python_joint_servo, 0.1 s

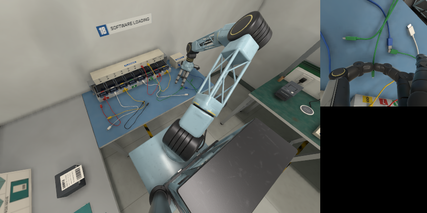R joints 76 55 42 93 -35 57 -134, 528 -487 851, -7 17 -98, -38 91 18, 0, tips 0 -12 158, 30 116 164, 0 8 161, -30 113 166. Torso joints 494. Base. Camera -3 163 1631, 44 -31 -85, -57 -82 0
arm.servo_j([1.320, 0.958, 0.734, 1.629, -0.619, 0.995, -2.336])
arm.gripper.move(0.000)
arm.move_thumb(0.000, -0.012, 0.158)
arm.move_index(0.030, 0.116, 0.164)
arm.move_middle(0.000, 0.008, 0.161)
arm.move_ring(-0.030, 0.113, 0.166)
torso.move(0.494)
base.move(0.000, 0.000, 0.000)

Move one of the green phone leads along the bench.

arm.servo_j([1.319, 0.959, 0.734, 1.627, -0.618, 0.997, -2.337])
arm.move_thumb(0.000, -0.010, 0.156)
arm.move_index(0.030, 0.112, 0.167)
arm.move_middle(0.000, 0.002, 0.157)
